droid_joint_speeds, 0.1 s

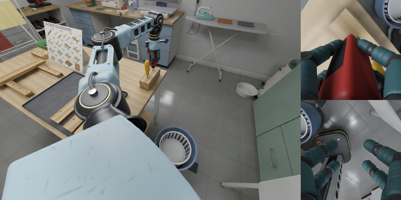R joints 104 80 -101 123 -86 92 -37, 390 -317 152, 0 0 -100, -19 -98 0, 36, tips 19 -26 131, 19 26 131, -19 26 131, -19 -26 131. L joints 96 78 -92 60 -91 94 -120, 432 625 152, -1 1 -100, -20 -98 0, 17, tips 20 16 129, 19 -17 130, -19 -18 130, -19 17 130. Torso joints 740. Base. Head 60 52. Camera 91 67 554, 31 54 -78, 87 -50 0

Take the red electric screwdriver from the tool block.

[0.00, 0.00, 0.00, 0.00, 0.00, 0.00, 0.00, 0.68, 0.000, 0.000, 0.000, 0.000, 0.000, 0.000, 0.000, 0.000, 0.000, 0.000, 0.000, 0.000, 0.12, -0.02, 0.06, -0.03, -0.07, 0.17, -0.01, 0.98, 0.000, 0.000, 0.000, 0.000, 0.000, 0.000, 0.000, 0.000, 0.000, 0.000, 0.000, 0.000, 0.000, 0.000, 0.000, 0.00, 0.00, 0.00]
